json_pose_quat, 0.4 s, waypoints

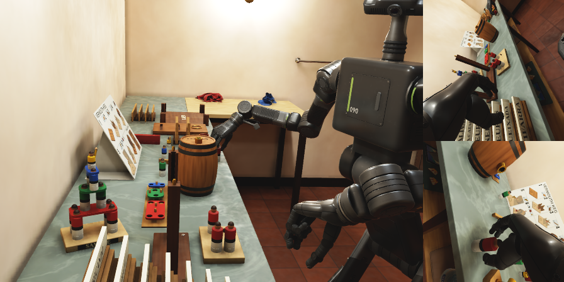R 240 -667 59, 21 -28 -94, 91 41 8, 44, tips 15 17 125, 24 76 126, 6 76 126, -10 40 66, -22 39 60. L 518 341 182, 34 -10 -94, 3 99 -10, 42, tips 15 -18 125, 24 -75 125, 6 -76 126, -10 -40 66, -21 -40 59. Base. Camera 976 889 602, -39 -87 -28, -92 40 5
{"right": {"position": [0.240, -0.667, 0.059], "rotation": [0.166, 0.542, 0.822, -0.058], "gripper": 0.044, "thumb": [0.015, 0.017, 0.125], "index": [0.024, 0.076, 0.126], "middle": [0.006, 0.076, 0.126], "ring": [-0.010, 0.040, 0.066], "little": [-0.022, 0.039, 0.060]}, "left": {"position": [0.518, 0.341, 0.182], "rotation": [0.173, 0.006, 0.984, -0.052], "gripper": 0.042, "thumb": [0.015, -0.018, 0.125], "index": [0.024, -0.075, 0.125], "middle": [0.006, -0.076, 0.126], "ring": [-0.010, -0.040, 0.066], "little": [-0.021, -0.040, 0.059]}, "base": [0.000, 0.000, 0.000]}

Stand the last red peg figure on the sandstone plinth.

{"right": {"position": [0.239, -0.667, 0.059], "gripper": 0.027, "thumb": [0.015, 0.026, 0.125], "index": [0.024, 0.066, 0.126], "middle": [0.006, 0.067, 0.126], "little": [-0.021, 0.039, 0.059]}, "left": {"rotation": [0.172, 0.006, 0.984, -0.052], "gripper": 0.043, "thumb": [0.015, -0.017, 0.125], "little": [-0.021, -0.040, 0.060]}}
